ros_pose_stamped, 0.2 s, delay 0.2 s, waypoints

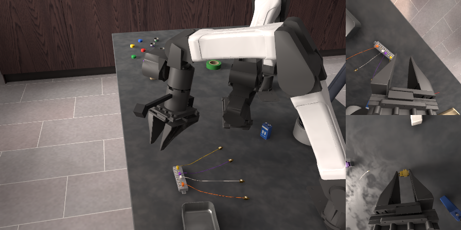R 226 -100 24, 2 -41 -91, -100 8 -6, 28. L 463 129 95, 16 16 -98, 66 -75 -1, 34. Camera 459 740 599, -5 -82 -57, -100 5 1
right_pose: {position: {x: 0.2259, y: -0.1004, z: 0.0237}, orientation: {x: 0.659, y: -0.723, z: 0.160, w: 0.133}}
right_gripper: {position: 0.0276}
left_pose: {position: {x: 0.4633, y: 0.1295, z: 0.0950}, orientation: {x: -0.930, y: -0.351, z: -0.101, w: 0.046}}
left_gripper: {position: 0.0337}

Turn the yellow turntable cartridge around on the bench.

right_pose: {position: {x: 0.2265, y: -0.1004, z: 0.0214}, orientation: {x: 0.660, y: -0.704, z: 0.199, w: 0.171}}
right_gripper: {position: 0.0260}
left_pose: {position: {x: 0.4632, y: 0.1292, z: 0.0950}, orientation: {x: -0.930, y: -0.350, z: -0.101, w: 0.046}}
